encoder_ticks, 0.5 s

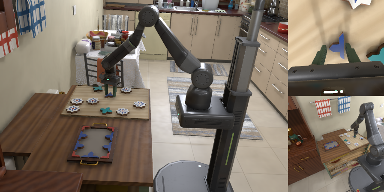R joints 9 53 81 0 46 -73, 582 -152 29, 0 1 -100, 89 -45 0, 48. Torso joints 481. Base. Camera 425 1395 787, -3 -90 -44, -100 1 5
2156,2653,2966,2052,2573,1215,48,481,0,0,2048

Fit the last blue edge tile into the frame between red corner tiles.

2154,2646,2968,2049,2576,1219,30,481,0,0,2048
